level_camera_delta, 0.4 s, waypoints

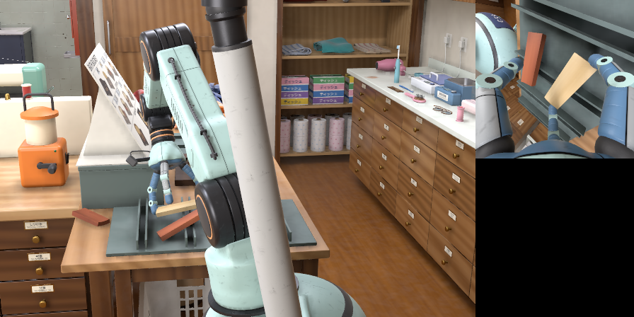R -154 567 1455, 22 84 -50, 14 48 87, 116, tips 0 -63 149, 60 30 148, -61 30 148. Base. Camera 633, 0 30 95, 100 0 0

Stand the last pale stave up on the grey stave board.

R500507501500500500485t500500500i488498501m512498501 B500500500
